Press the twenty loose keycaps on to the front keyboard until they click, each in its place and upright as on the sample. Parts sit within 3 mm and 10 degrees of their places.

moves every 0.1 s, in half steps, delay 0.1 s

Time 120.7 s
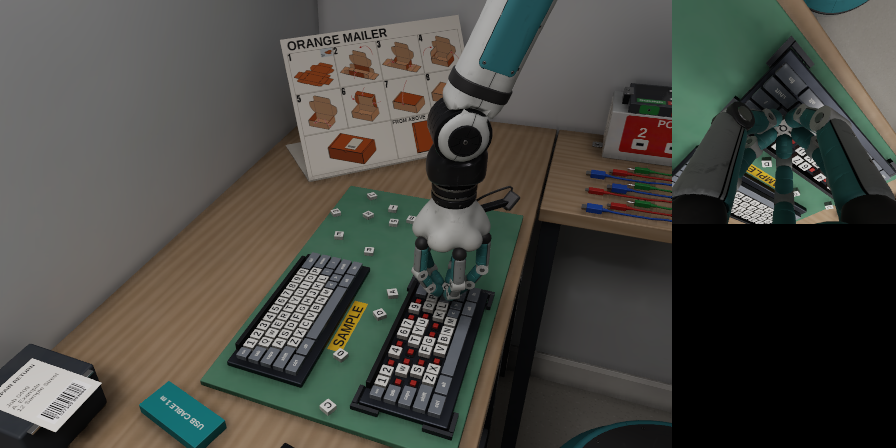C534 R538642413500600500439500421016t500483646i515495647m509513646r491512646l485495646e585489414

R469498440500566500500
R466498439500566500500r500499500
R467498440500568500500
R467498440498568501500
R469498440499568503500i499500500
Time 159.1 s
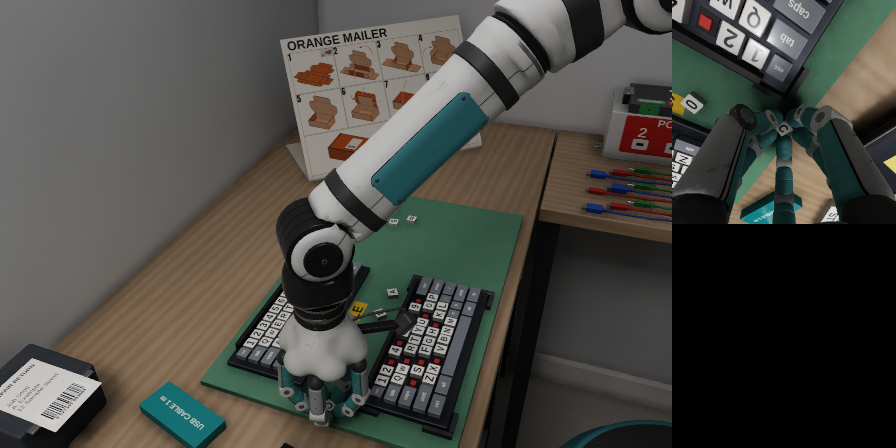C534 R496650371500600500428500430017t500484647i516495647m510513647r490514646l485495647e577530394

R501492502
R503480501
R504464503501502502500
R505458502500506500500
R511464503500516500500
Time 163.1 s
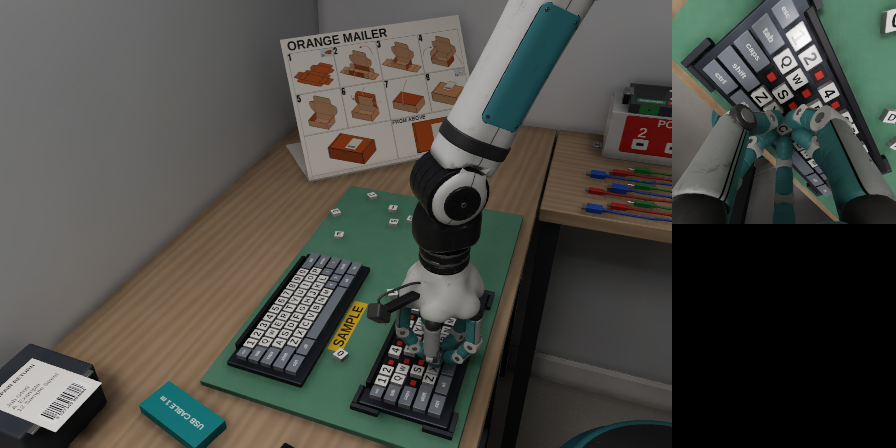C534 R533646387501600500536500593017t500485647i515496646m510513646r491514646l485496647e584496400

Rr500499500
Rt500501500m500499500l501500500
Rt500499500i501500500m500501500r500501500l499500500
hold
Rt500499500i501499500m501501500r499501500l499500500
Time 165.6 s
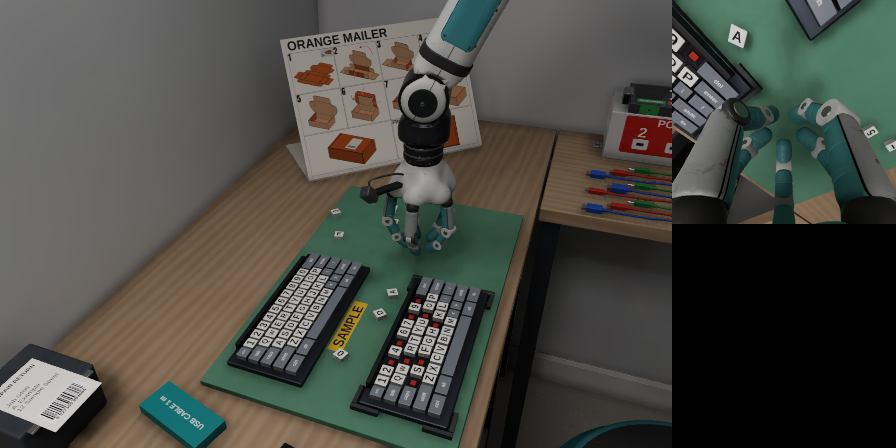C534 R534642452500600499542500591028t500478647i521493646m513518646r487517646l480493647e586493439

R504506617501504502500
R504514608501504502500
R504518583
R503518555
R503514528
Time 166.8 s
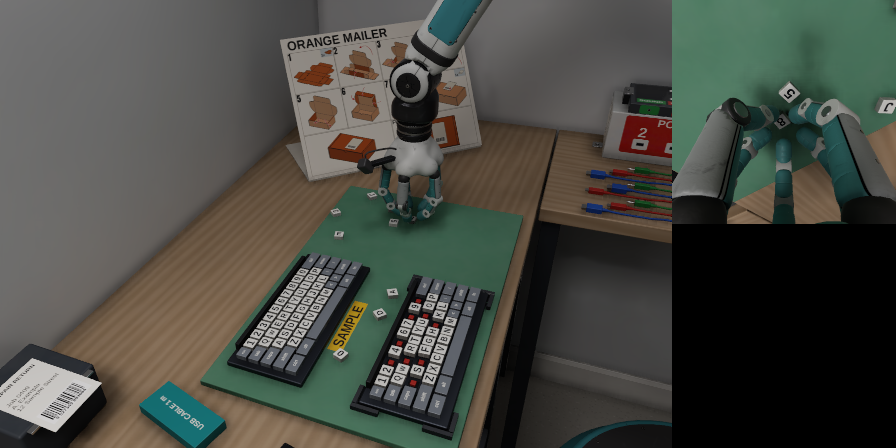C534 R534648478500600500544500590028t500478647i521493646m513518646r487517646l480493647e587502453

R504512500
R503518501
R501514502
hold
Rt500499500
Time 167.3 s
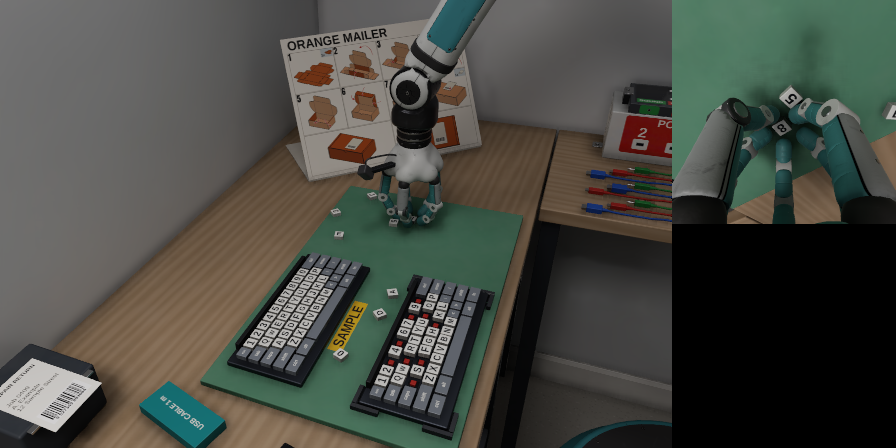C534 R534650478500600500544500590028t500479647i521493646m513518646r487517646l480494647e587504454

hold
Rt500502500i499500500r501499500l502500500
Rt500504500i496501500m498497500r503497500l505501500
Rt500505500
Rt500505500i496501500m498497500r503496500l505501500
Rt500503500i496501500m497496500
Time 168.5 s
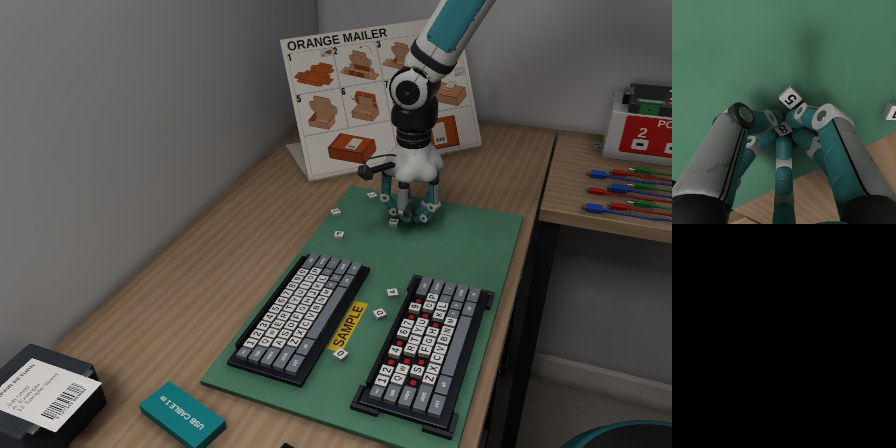C534 R534651478500600500544500590018t500484646i515495646m510514646r491513646l485495646e587504454

hold
hold
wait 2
R503490501
R503478501
R504466498m499499500
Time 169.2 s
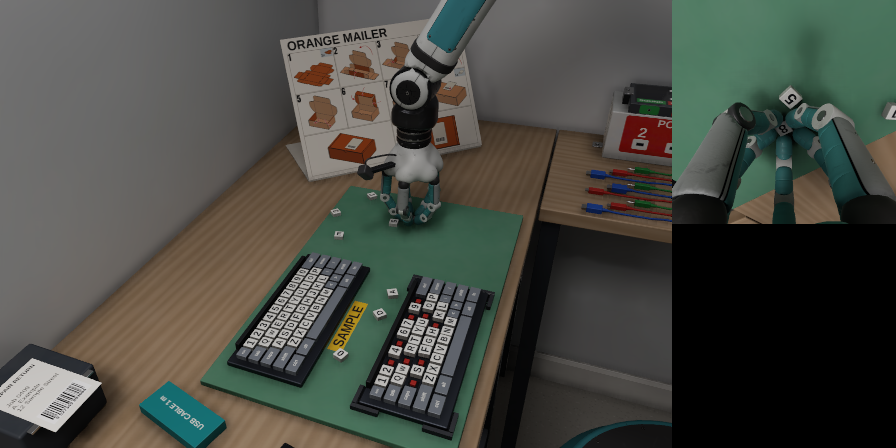C534 R534649478500600500544500590018t500484646i516495646m511514646r490513646l485495646e587502454

R503460492500496500500
R500466478500484500500
R497478459500472500500
R496490435500456500500
R492494419500446500500
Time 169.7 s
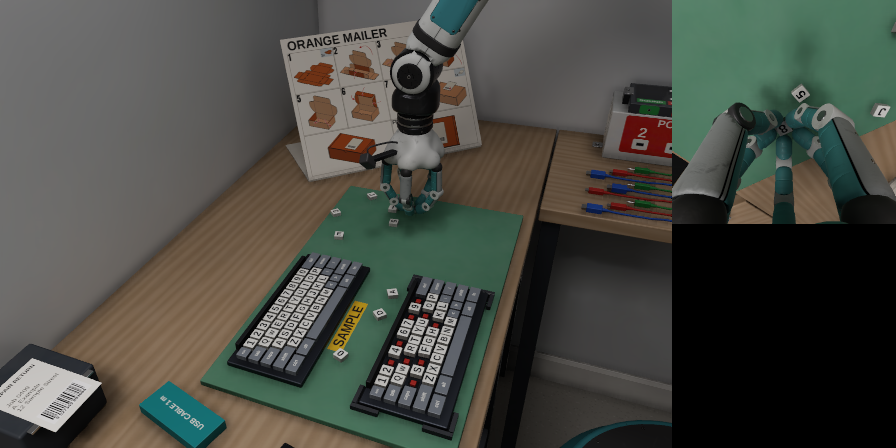C534 R533642472500600500530500595018t500484646i516495646m510514646r490513646l485495646e588496448

R492498410500440500500
R491498408498436501500
R492498405497436499500
R490498406500436500500
R493498407500436500500
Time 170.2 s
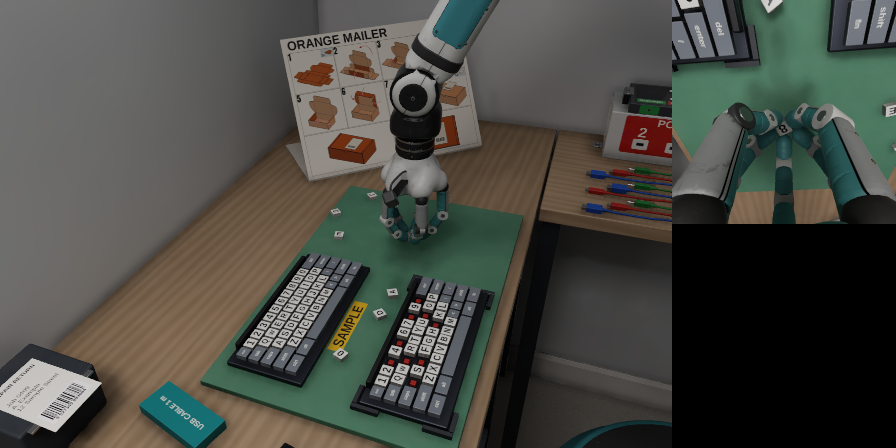C534 R530642447500600500473500596018t500484646i516495646m510514646r490513646l485495646e584494433

R493498407498436501500
R490498406498436501500
R491500408500438500500
R493502412499440498500
R493502420497446499500
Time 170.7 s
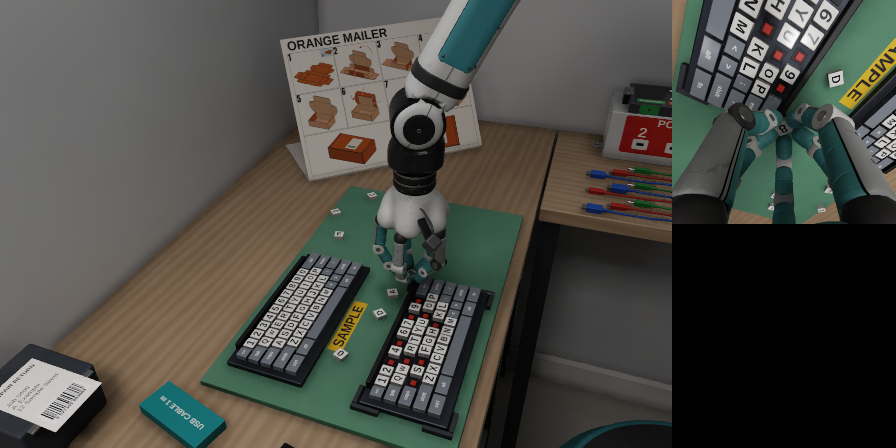C534 R527642421500600501423499564018t500484646i516495646m510514646r490513646l485495646e583494418

R494504440498458501500
R497504459498472501500
R501502479498486501500
R502500495
R503500501
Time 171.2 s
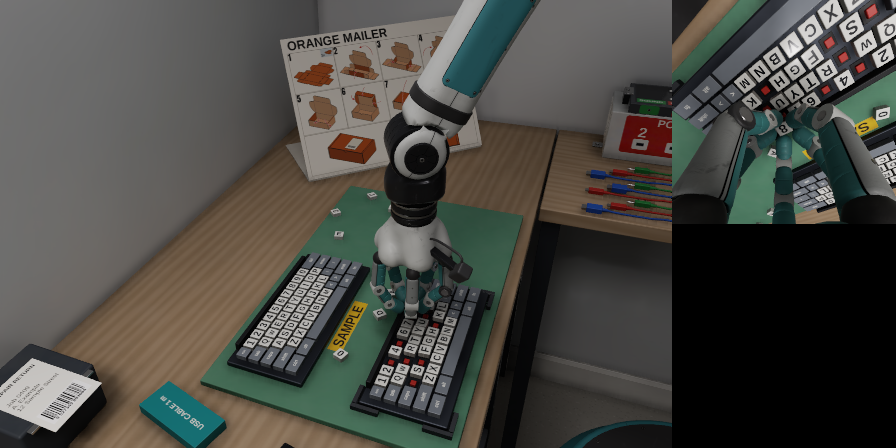C534 R526643409500600500408500539018t500484646i516495646m510514646r490513646l485495646e582496413

R503500501500500500500
hold
hold
R503500501500490500500
R503504501500482500500
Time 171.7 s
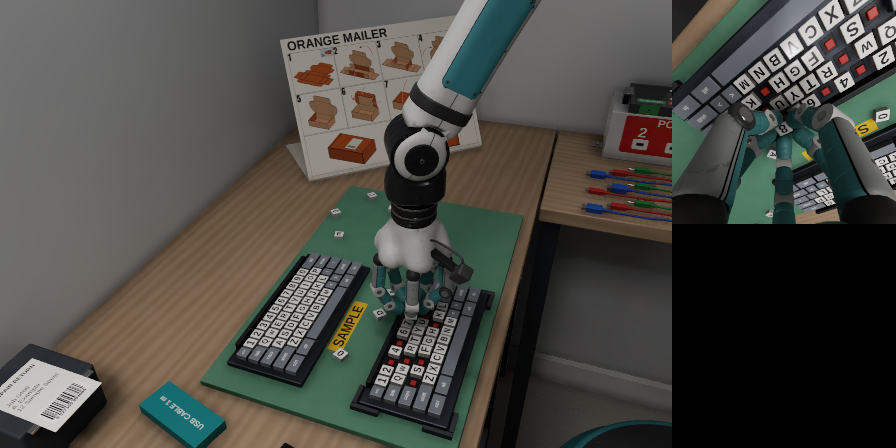C534 R526644409500600500406500535018t500484646i516495646m510514646r490513646l485495646e582496413

R503504501500486500500
R503502501
R503500501
hold
hold
Rr501500500
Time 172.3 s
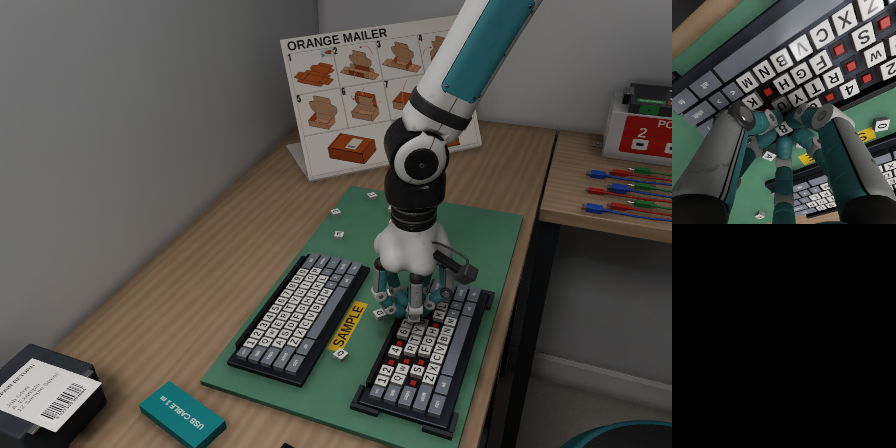C534 R526645409500600500405500531018t500484646i516495646m510514646r490513646l485495646e582497413

Rt500501500r499500500
Rt500499500i501500500m500501500l499500500
Rm501501500r499501500
Rt500498500i502499500m501502500r499502500l498499500
Rt500498500i502499500m502502500r499502500l498499500
Rt500497500i503499500m502503500r498503500l497499500
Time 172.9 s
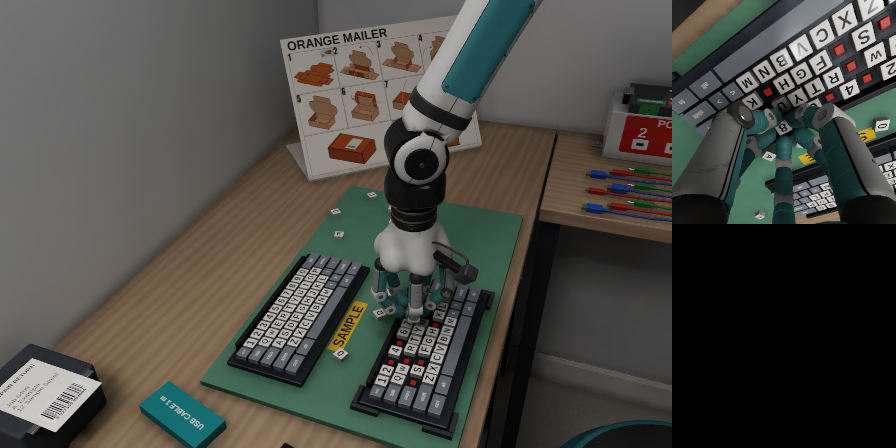C534 R526645409500600500405500531020t500482646i517495646m511515646r490514646l484494646e582497413

hold
Rt500498500r498502500
Rt500498500l498500500
R501496502
R500492504
R496488518i501499500
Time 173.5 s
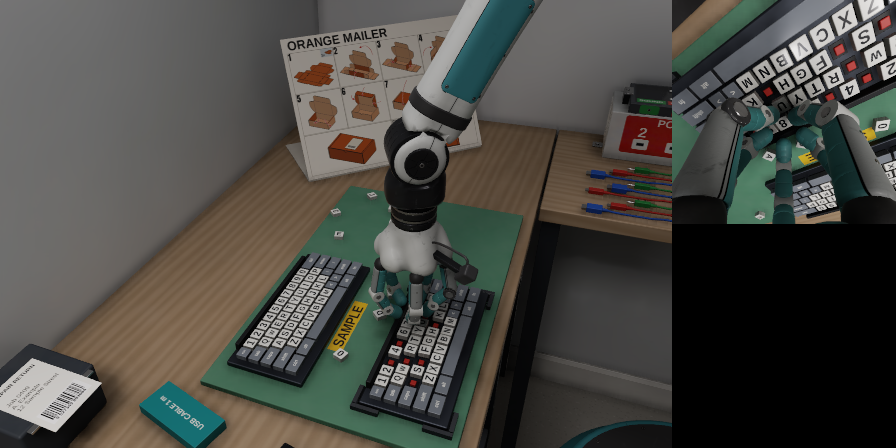C534 R526645409500600500405500531027t500479646i519494646m513518646r487517646l480494646e582497413

R486484539500498500500i501499501l499500501
R473486566500494500500i501499501
R462490589500492500500r500501501
R456494603500492500500
R453496610501490502500
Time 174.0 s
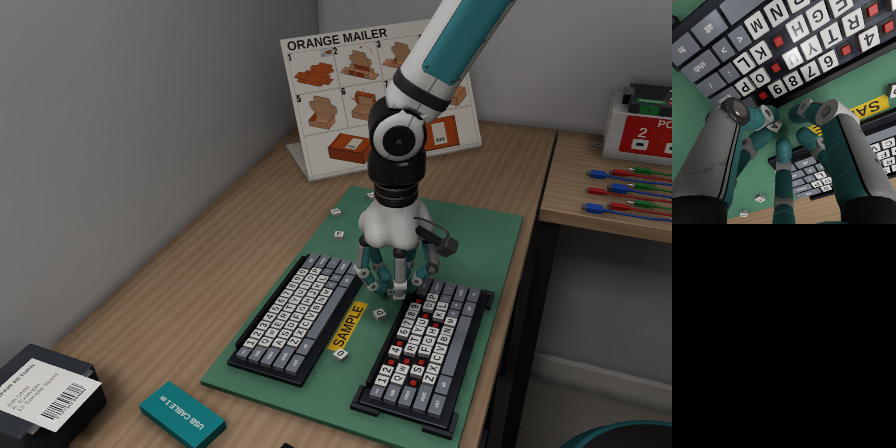C534 R518642425500600500404500527028t500478646i521493647m513518646r487518647l479494647e580499424

R454498611501490502500
R452498612501492502500
R453504610500492500500
R456510603500490500500
R465516585501492502500
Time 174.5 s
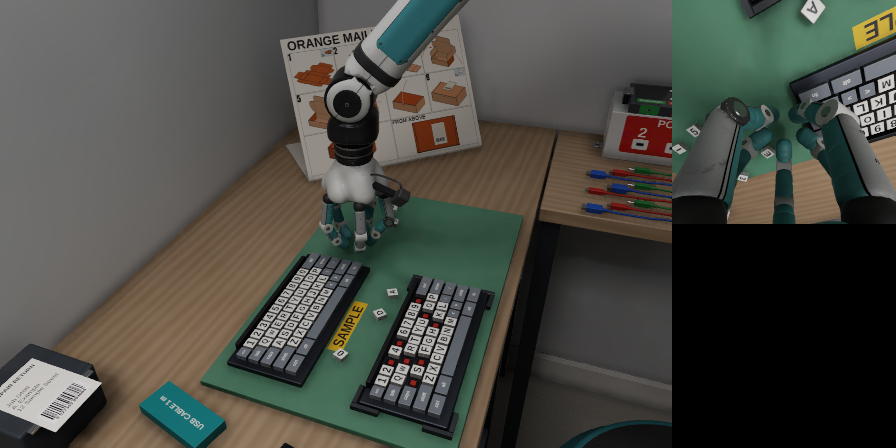C534 R505643455501600500402501518028t500478646i521493647m513518646r487518647l479494647e578513439

R475518560501496502500
R487516536501498502500
R495512516
R500506504
R503502501
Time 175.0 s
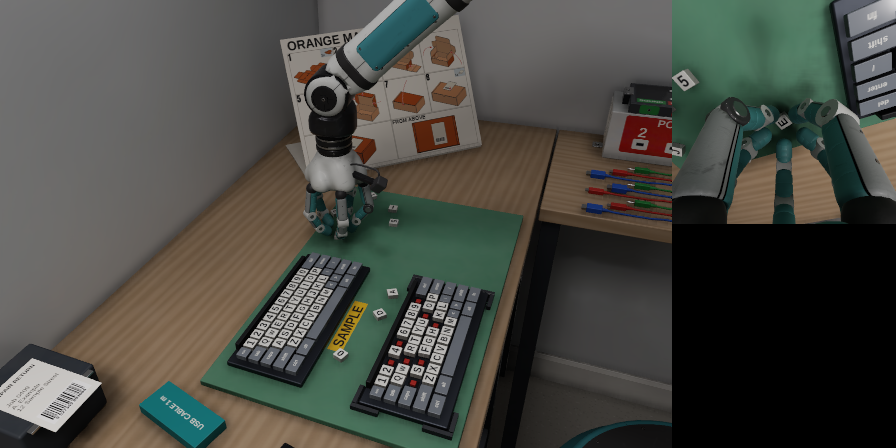C534 R500647467500600500401500515028t500478646i521493647m513518646r487518647l479494647e578523444

hold
hold
hold
R503510501t500503501i497501500m499498501r503496500l504501500
R503520501t500504501i495502500m498497501r503495500l505501500
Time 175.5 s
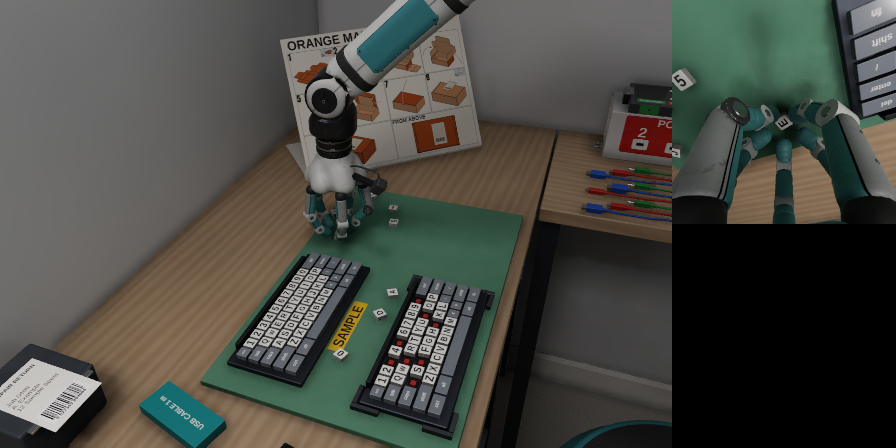C534 R500649467500600500401500515027t500479647i520493647m512518646r487517647l480494647e578524444

R504516500t500505500m498496500r504495499l505501500
Rt500503499r501498499l502501499
Ri498501499m499498499r502498499l502501499
Rt500502499m499499499
hold
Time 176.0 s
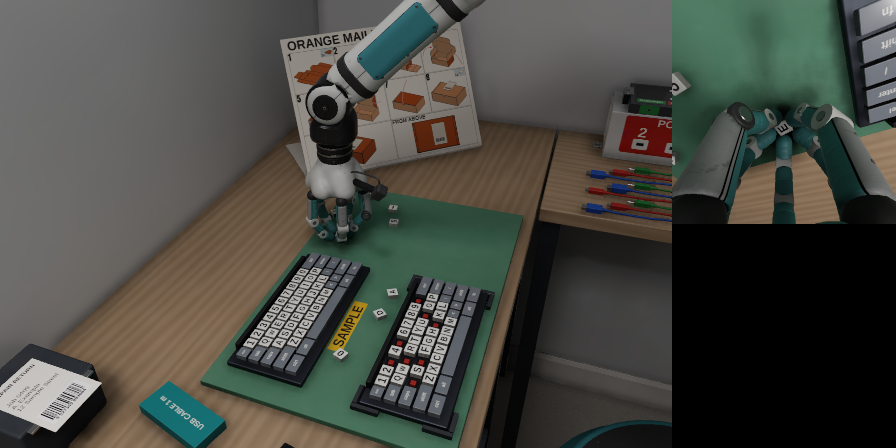C534 R500650467500600500401500515018t500483647i516495646m510514646r491513646l484495646e578526444

hold
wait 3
R503500501
R503490501
R502478499
R503464496500498500500
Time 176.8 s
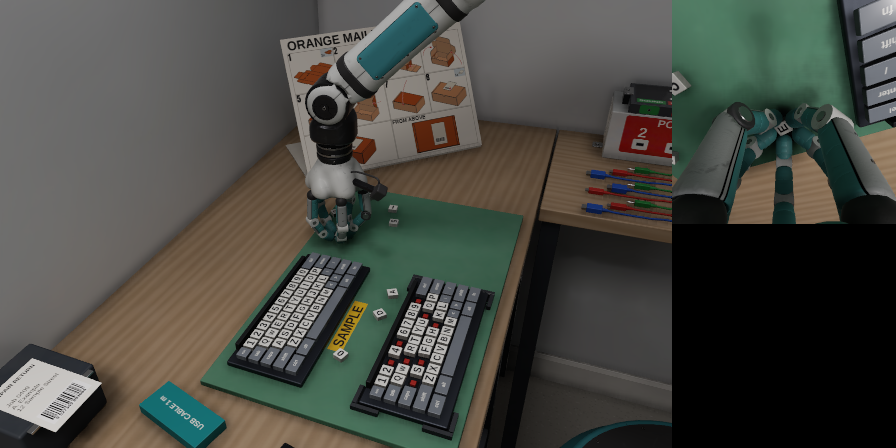C534 R500650467500600500401500515017t500483646i515495646m510514646r491513646l485495646e578524444

R506458490500494500500
R513466469500484500500
R518478443500474500500
R527488412500460500500
R534494391500448500500
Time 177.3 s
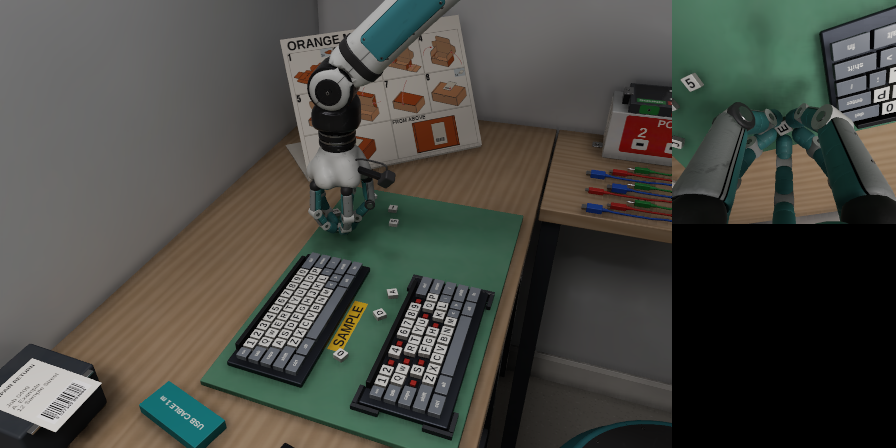C534 R503642455500600500400500495017t500483646i515495646m510514646r491513646l485495646e578512437

R536498378500442500500
R539498374500440500500
R539498374499438498500
R539498374497438499500
R539498374497440499500
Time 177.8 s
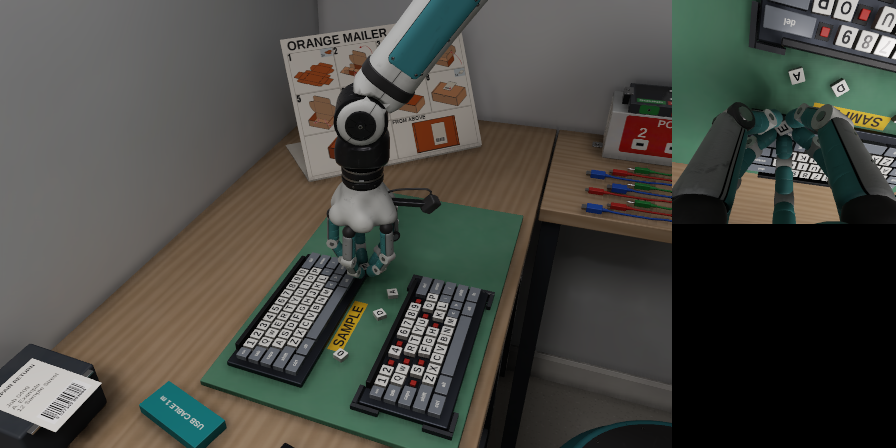C534 R513642421500600500418500442017t500483646i515495646m510514646r491513646l485495646e579502420

R539498374500440500500r501498499
R537500380500444500500
R532502391498448501500
R526504419497460499500
R519504445499474498500
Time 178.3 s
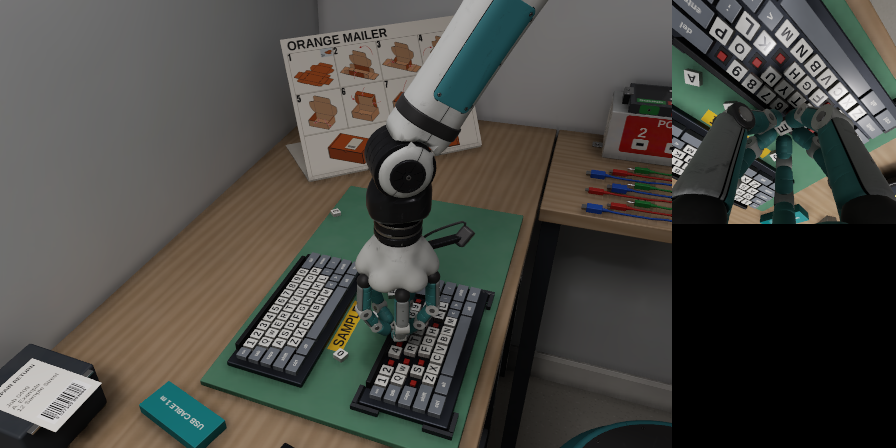C534 R521643392500600500453500412017t500483646i516495646m510514646r491513646l485495646e582499403

R510504472500486500500
R506502490
hold
hold
hold
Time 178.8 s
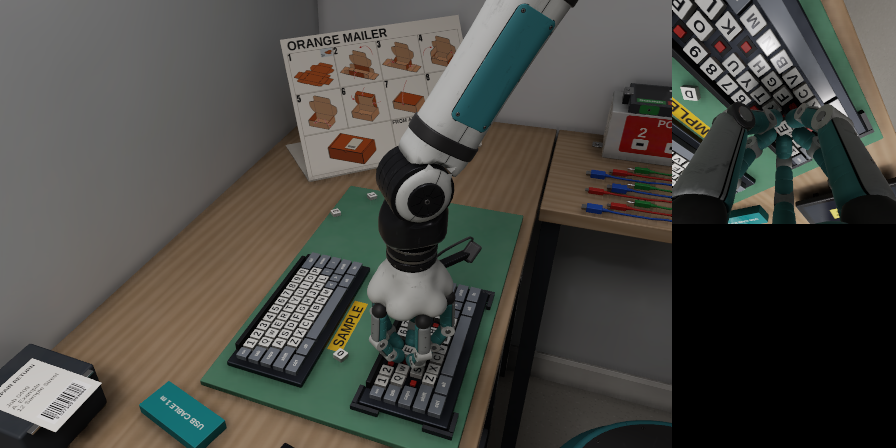C534 R523644387500600500461500408017t500483646i516495646m510514646r491513646l485495646e582499400

R501502502498494501500
R501508502498490501500
R503508501500492500500
R503504501
hold
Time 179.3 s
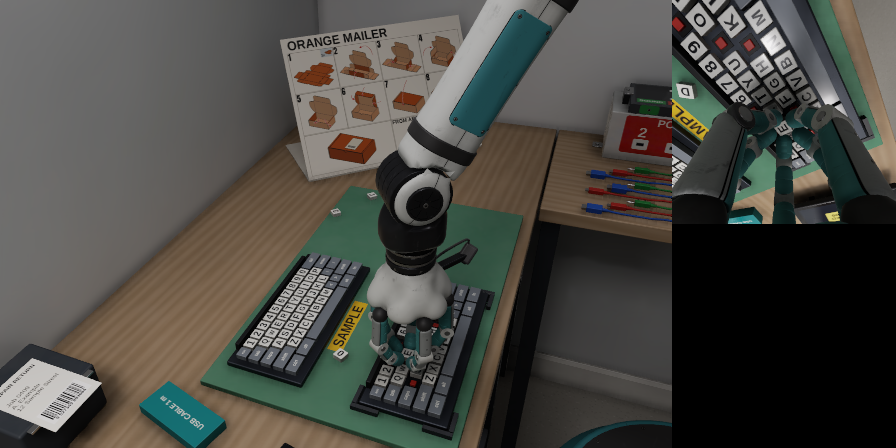C534 R522646387500600500466500406017t500483646i516495646m510514646r491513646l485495646e582501400

hold
hold
Rr500499500
Rt500500499r500499500
Rt500499500i501500500m500501500r500501500l499500500
Rm501501500r500501500
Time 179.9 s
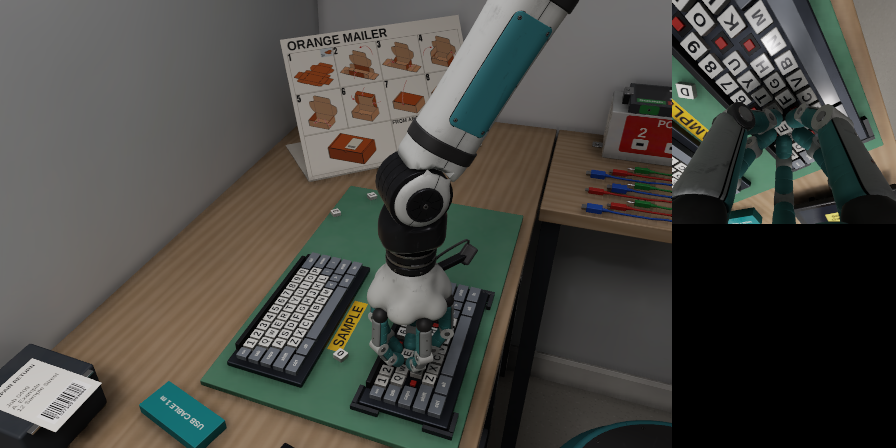C534 R522646387500600500466500406018t500483646i515495646m510514646r491513647l485495646e582501400

Rt500498500i502499500m501502500r499501500l498499500
Ri502499500m502502500r499502500l498499500
Rt500496500i504499500m502503500r497503500l496499500
Ri503499500r497504500l497499500
Rm501501501
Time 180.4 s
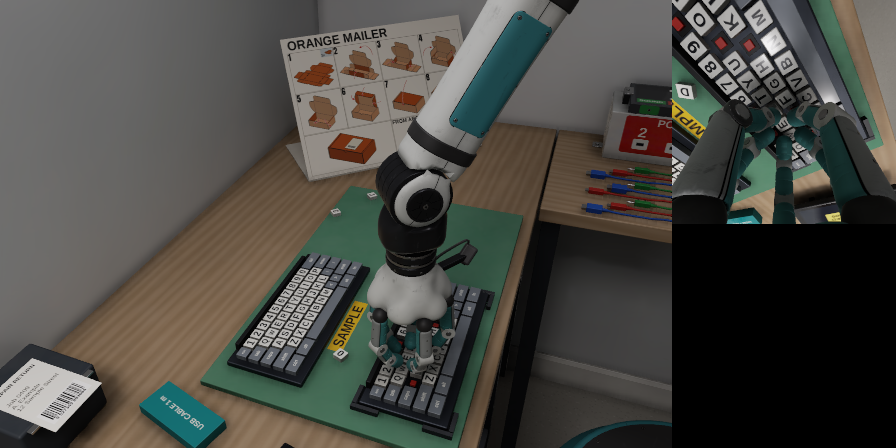C534 R522646387500600500466500406024t500480646i519494646m512517646r489515646l481494646e582501400

Ri502499500l498499500
R501494502
R503490505l499499501
R503486519i500500501
R503484541
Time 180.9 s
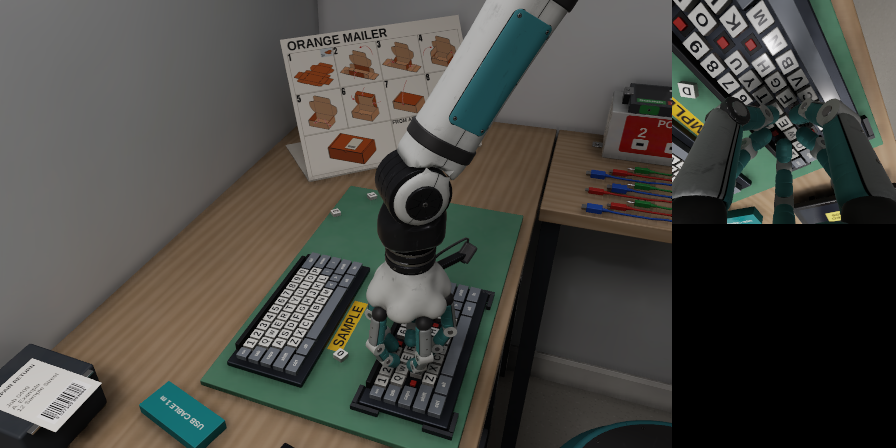C534 R522644389500600500466500406028t500478646i521493646m513517647r487518647l479493647e582499401

R506484569
R508488595m500501500
R507492611500498500500
R506496616
R507498618500498500500
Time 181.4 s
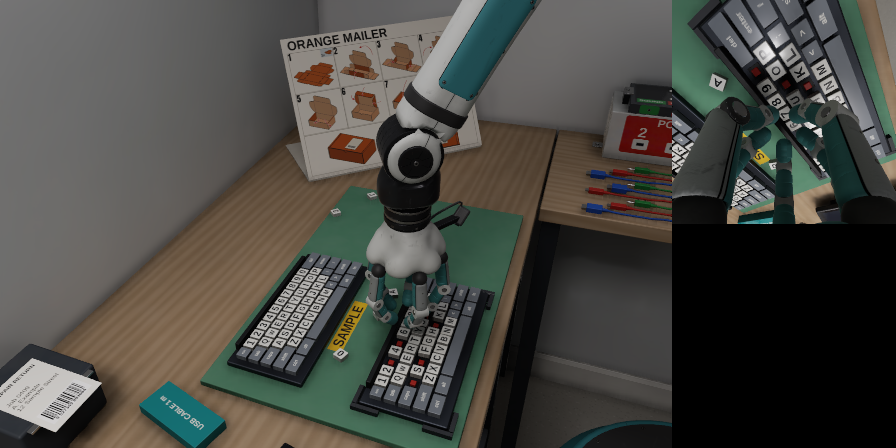C534 R523642414500600500467500406028t500478646i521494647m513518647r487518647l479493647e582496416

R508498620
R508496620
R508496620502498499500
R508498620
R508500620500498500500
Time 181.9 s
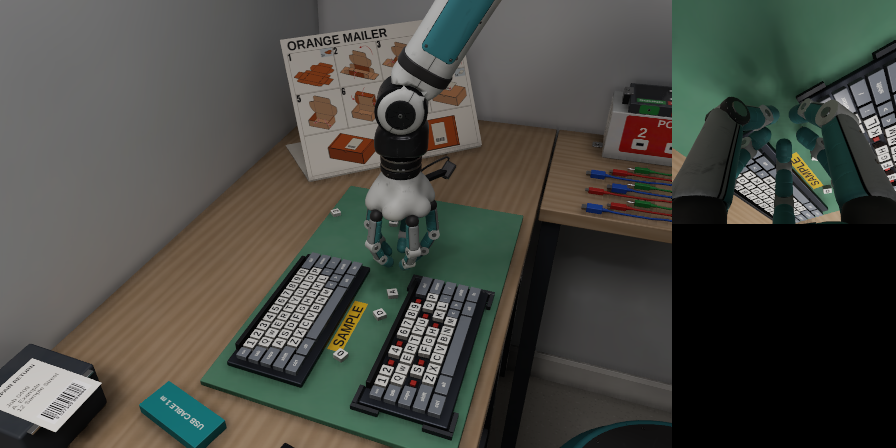C534 R524642443500600500468500405028t500478646i521494647m513518647r487518647l479493647e583497435

R508498620
R508498620
R508504615503498501500
R508512608
R505516589
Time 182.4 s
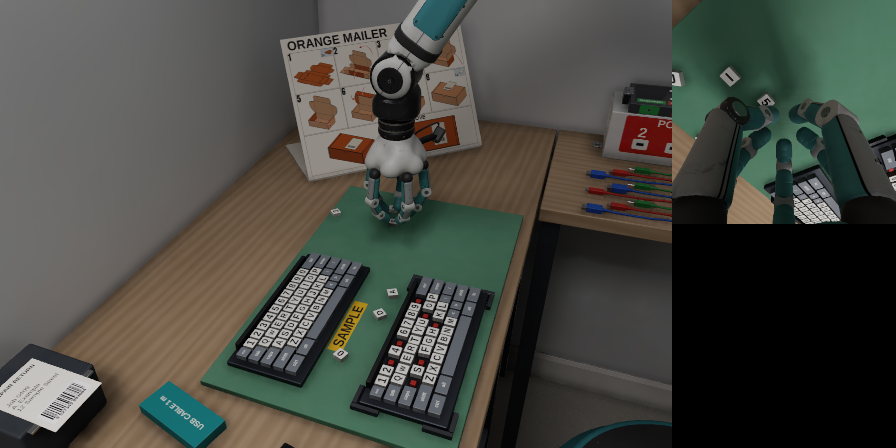C534 R526643478500600500470500405028t500478646i521494647m513518647r487518647l479493647e586502452

R504518565
R504516538
R504512516
R502508504
R503502501
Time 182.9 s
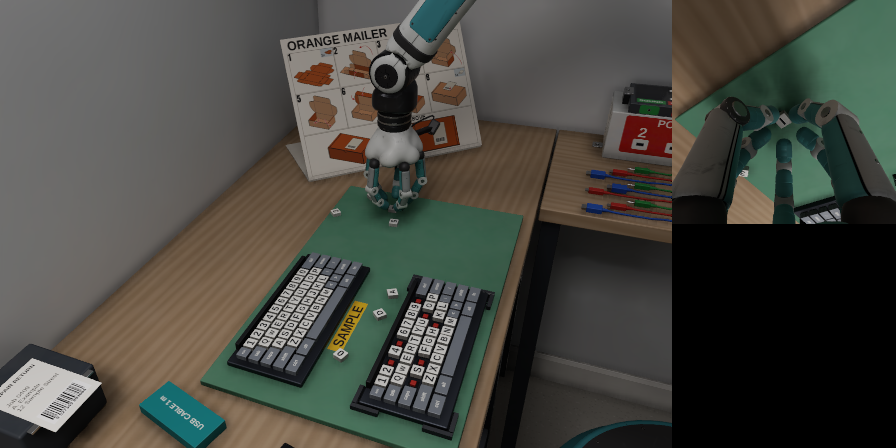C534 R526647488500600500470500405028t500478646i521494647m513518647r487518647l479493647e586508457

hold
hold
hold
R502510499500498500500t500503501i496501500m498497500r502497500l504502500
R502520499t500504501i494502500m497495500r503496500l505502500
R503516501t500505500r503496500l506502500
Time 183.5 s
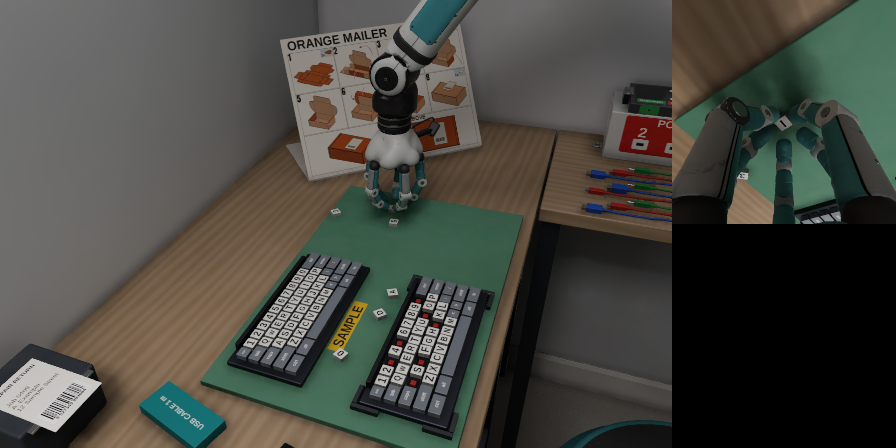C534 R526650487500600500471500404023t500481647i518494647m511516647r489516647l481494647e586510457

Rt500502499i497501499m499498499r501498499l503501499
Rt500502499i496501498m499498499r501498499l503501499
hold
hold
hold
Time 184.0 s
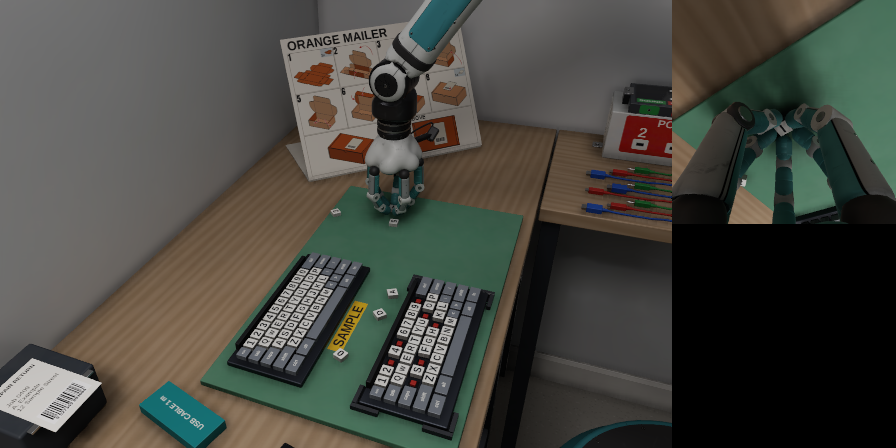C534 R526650488500600500471500404018t500483646i515496646m510513646r490513646l485495646e586511457

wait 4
R504490498i499500500
R504478498
R501464497498498501500
R503460492498494501500
R505466470500482500500m499499499
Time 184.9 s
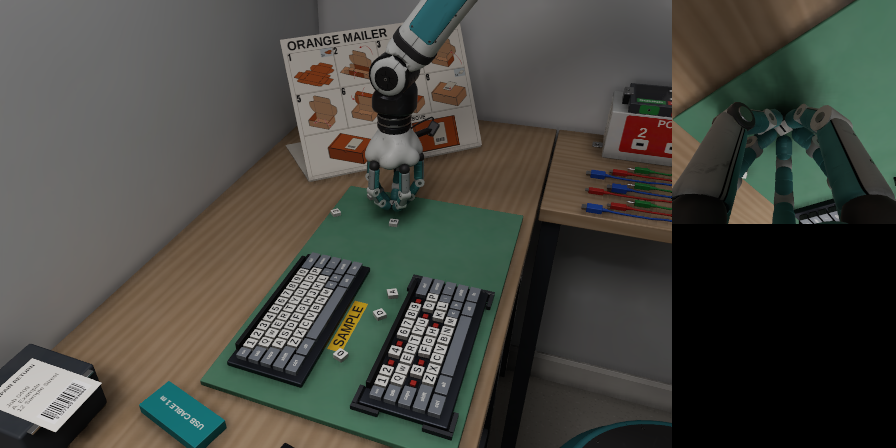C534 R526644487500600500472500404018t500483646i515496647m510513646r490513646l485495647e587505456

R507478444500470500500
R508490415500454500500
R509496394500442500500m499500500
R512498379500436500500
R512498375500434500500
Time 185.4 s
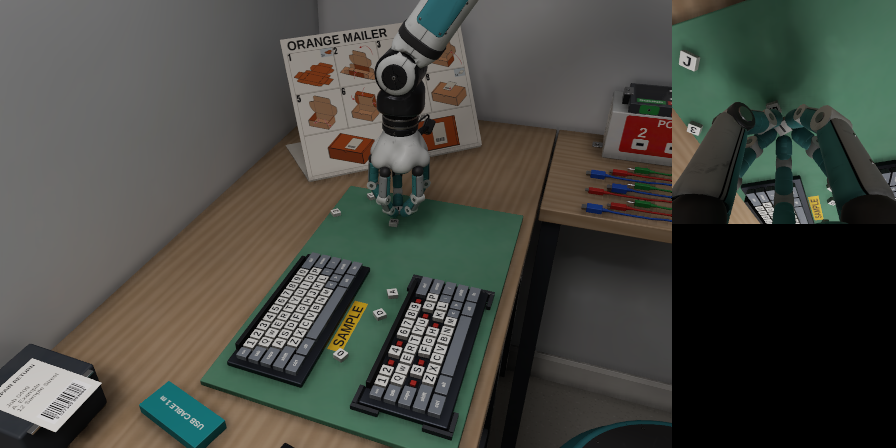C534 R528642463500600500517500401018t500483646i515496647m509514646r490513646l485495647e586497444

R510498376498432501500m500499500
R511498377497432499500
R513498376499434498500
R513498376500434500500
R512500384498436501500
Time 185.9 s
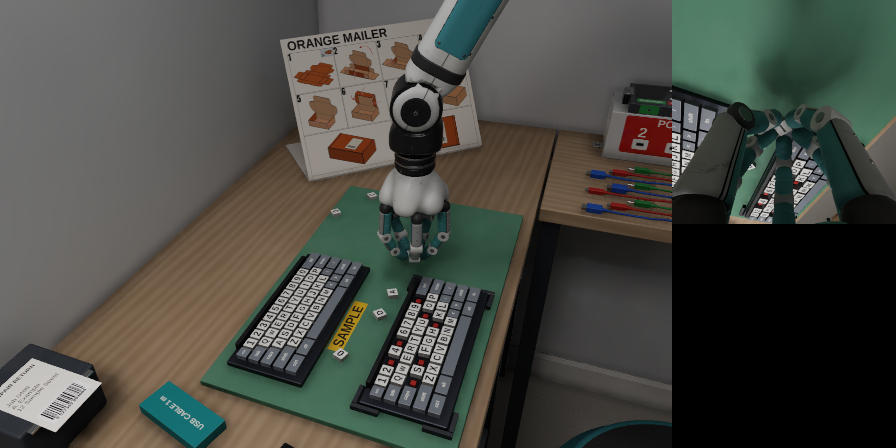C534 R531642429500600501572500430018t500483646i515496647m510514647r490513646l485495647e584492424

R510502396498442501500
R508504419498456501500
R507504444497470499500l502500499
R504504473497486499500
R503502492500496500500
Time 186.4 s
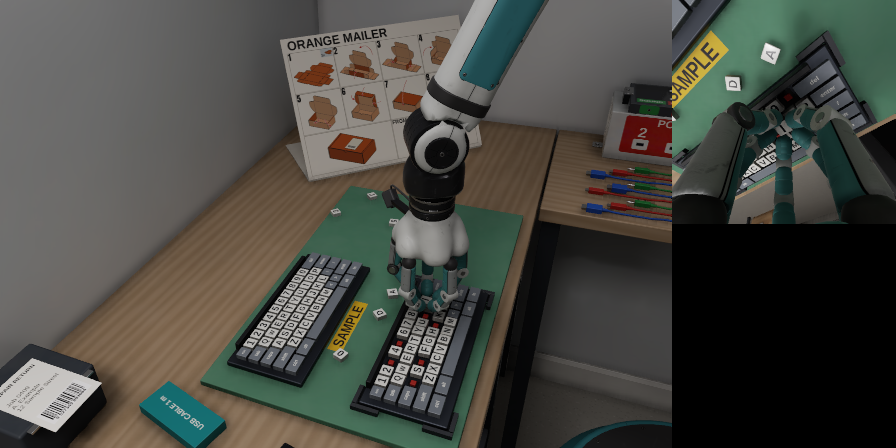C534 R532643410500600500592500460018t500483646i515496647m510514647r490513646l485495647e584493413

hold
hold
R503504501498498501500
R503510501498496501500
R503508501l501501499
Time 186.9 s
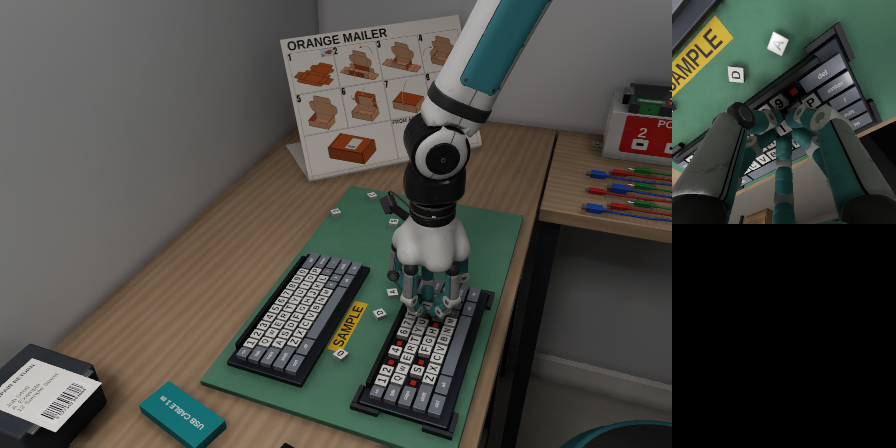C534 R532645409500600500593500462018t500483646i515496647m510514647r490513646l485495646e583494413

R501504502
hold
Ri498500499
Rm499498499r501499500
hold
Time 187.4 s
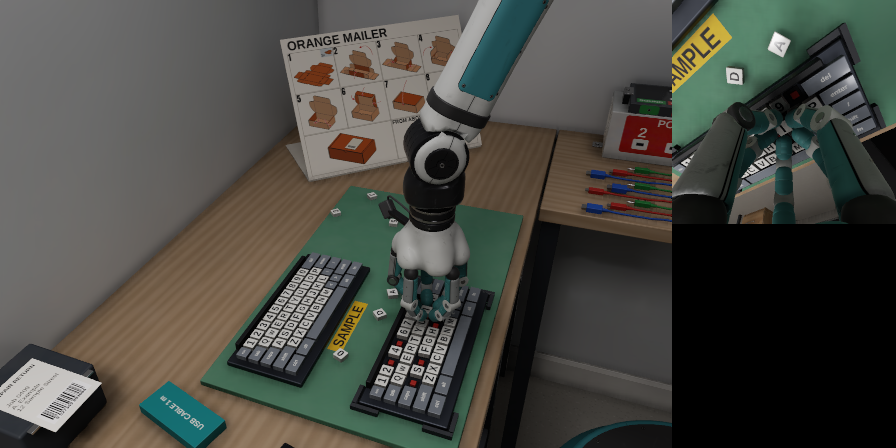C534 R532646409500600500593500463017t500484646i515496646m510513647r490513646l485495646e583494413

Ri499500499m499499499
Ri499500500m499500500r500500499l501500500
Rt500499500i501500500m500501500r499500500l499500500
Rm501501500r499501500
Rt500498500i501500500m501501500r499501500l499500500
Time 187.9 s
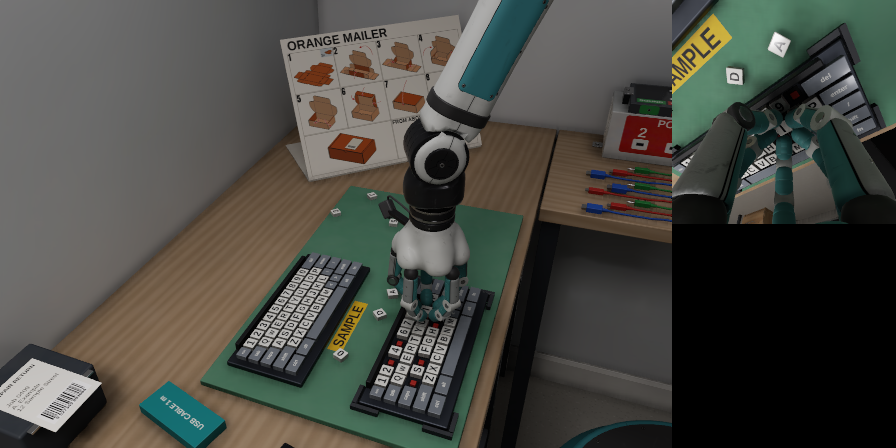C534 R532646409500600500593500462018t500483646i515496646m510514647r490514646l484495646e583494413

Ri502499500m502501500r499502500l499499500
Rt500496500i504499500m502503500r498503500l497499500
Rm502503500l496499500
Rl497499500
Ri501499500
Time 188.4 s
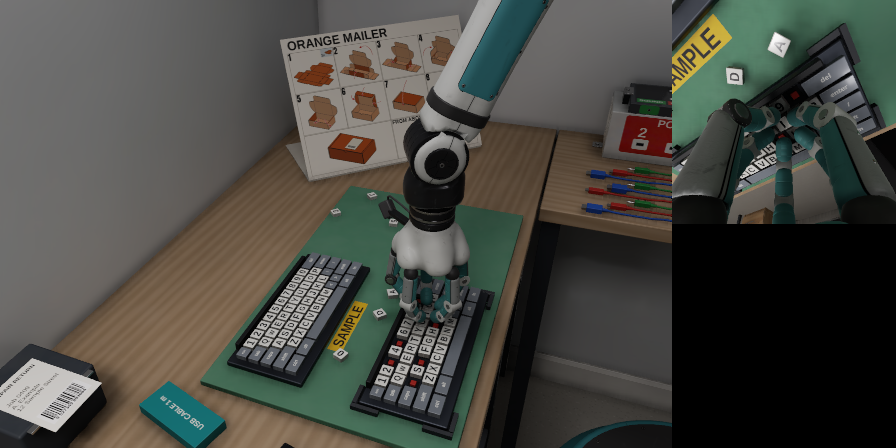C534 R532646409500600500593500462025t500479646i519495646m512517646r488516646l481494646e583495413

R503496501
R502492504500502500500
R502488508500506500500i502499500
R500486527500516500500
R500484547500530500500r499501500l499499500
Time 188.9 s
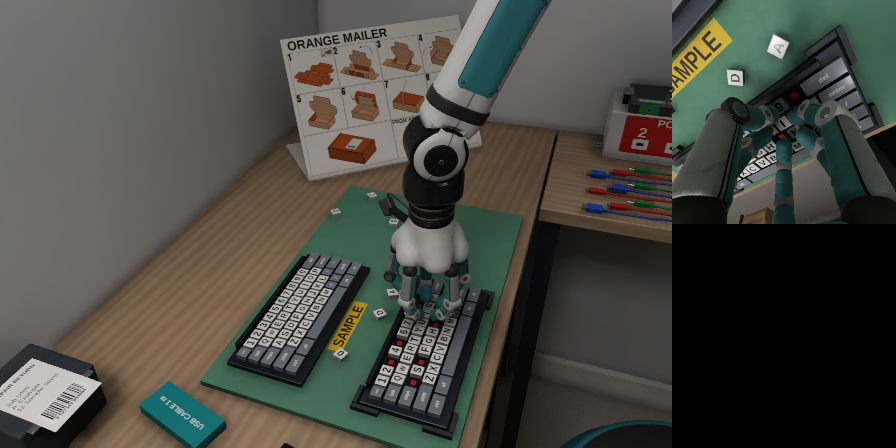C534 R532644412500600500590500457027t500479646i520494646m512517646r488517646l480494646e583493415

R497486573500546500500
R493490591500560500500
R491494601500566500500t500499500
R493496605502568499500
R494498607502568499500
